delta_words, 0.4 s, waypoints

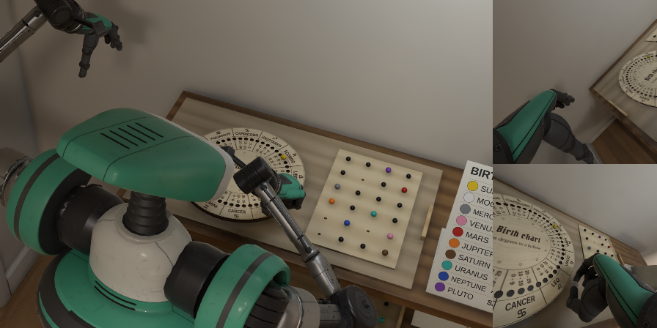R 141 1370 1184, -1 100 0, 74 0 67, 2, tips 17 33 106, 18 58 108, 6 44 67, -9 41 60, -22 40 54. L -262 1128 1394, -1 100 0, -53 0 -85, 96, tips 15 12 123, 21 -106 124, 4 -106 125, -13 -107 122, -28 -104 102. Base. Camera 1414, 4 72 69, 100 -5 0

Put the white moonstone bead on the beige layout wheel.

R left 117 away 53 tipaway 0 close 2t500503499i500497499m500500500r500500500l500500500 L right 0 B500500500
